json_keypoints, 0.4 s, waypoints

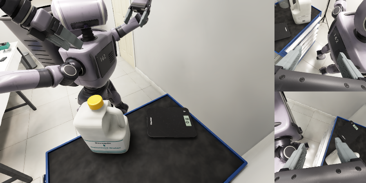R 196 -291 385, 34 49 -80, 93 -28 22, 76. L 316 80 367, -30 -68 -68, -93 36 5, 94. Camera 547 -655 546, -23 71 -67, 96 26 -6
{"right": {"points": [155.6, -350.1, 480.7, 151.6, -277.6, 373.8, 241.2, -304.4, 395.3]}, "left": {"points": [351.2, 161.0, 447.7, 262.6, 100.3, 369.5, 368.8, 59.5, 363.8]}}

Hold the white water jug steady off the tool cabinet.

{"right": {"points": [162.6, -346.0, 467.1, 192.6, -280.6, 366.5, 241.9, -310.5, 379.2]}, "left": {"points": [351.1, 160.9, 447.7, 262.4, 100.3, 369.6, 368.7, 59.4, 363.9]}}
